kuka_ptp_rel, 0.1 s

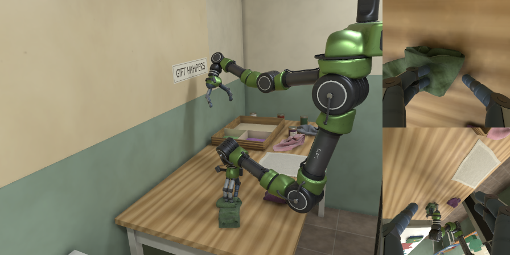R joints 17 74 39 39 -109 150, 714 -335 1133, -42 22 -88, -76 -61 21, 100, tips 0 -59 146, 12 57 147, -12 58 147. L joints -17 9 103 27 -102 114, 495 71 805, 1 21 -98, -2 -98 -21, 56, tips 0 37 146, 12 -36 147, -12 -36 146. Torso joints 568. Base. Camera 20 1164 1500, 49 -82 -29, -87 -49 -8

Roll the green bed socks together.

R: PTP_REL {A1 0.00, A2 -0.02, A3 0.05, A4 0.01, A5 -0.02, A6 0.02}
R: GRIP(100.2)
L: PTP_REL {A1 -0.18, A2 -0.05, A3 0.11, A4 -0.64, A5 -0.13, A6 0.01}
L: GRIP(47.5)
L: SET_thumb({thumb_x 0.0, thumb_y -2.0, thumb_z 0.0})
L: SET_index({index_x 0.0, index_y 1.5, index_z 0.0})
L: SET_middle({middle_x 0.0, middle_y 1.6, middle_z 0.0})
